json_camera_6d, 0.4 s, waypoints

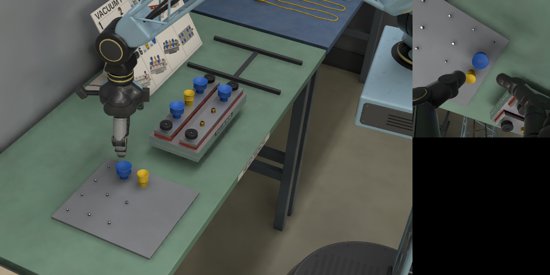R -202 3 1624, -5 77 64, 1 -64 77, 50, tips 0 -38 175, 30 124 157, 0 35 178, -30 122 159. Base. Camera 1144, 5 -78 -62
{"arm": {"position": [-0.202, 0.003, 1.624], "rotation": [-0.999, -0.045, -0.022, 0.012, -0.642, 0.766], "gripper": 0.050, "thumb": [0.000, -0.038, 0.175], "index": [0.030, 0.124, 0.157], "middle": [0.000, 0.035, 0.178], "ring": [-0.030, 0.122, 0.159]}, "base": [0.000, 0.000, 0.000]}

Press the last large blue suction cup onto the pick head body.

{"arm": {"position": [-0.202, 0.007, 1.628], "rotation": [-0.999, -0.043, -0.028, 0.006, -0.641, 0.768], "gripper": 0.050, "thumb": [0.000, -0.037, 0.176], "index": [0.030, 0.124, 0.157], "middle": [0.000, 0.036, 0.178], "ring": [-0.030, 0.125, 0.157]}, "base": [0.000, 0.000, 0.000]}
